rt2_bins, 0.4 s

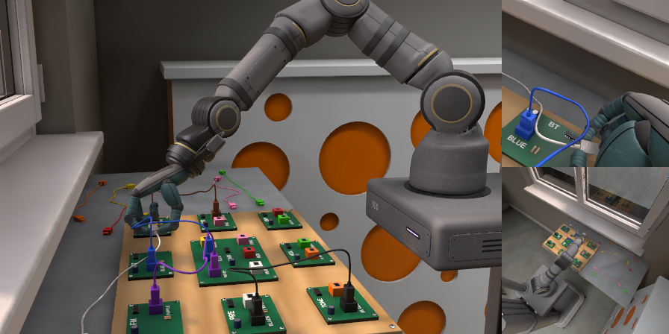R 587 101 849, 0 42 -91, 100 -1 0, 4, tips 15 27 90, 16 48 91, 6 38 53. Base. Camera 582 909 1133, -17 -96 -22, -98 18 -1

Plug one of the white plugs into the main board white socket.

0 124 131 111 128 127 137 255 128 125 130 127 131 130 128 128 128 128 128 128
